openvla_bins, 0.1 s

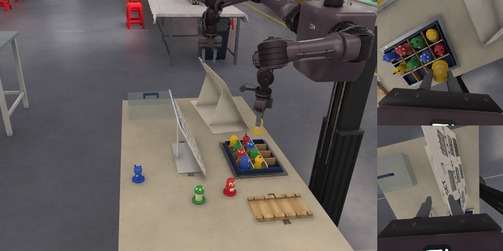R 101 -326 1795, -2 89 46, 100 0 4, 43. L 309 -16 1570, -3 89 45, 38 -41 83, 35. Base. Camera 840, 3 -89 -46

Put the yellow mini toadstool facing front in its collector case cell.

128 128 128 128 128 128 99 131 134 136 127 127 128 62 128 128 128
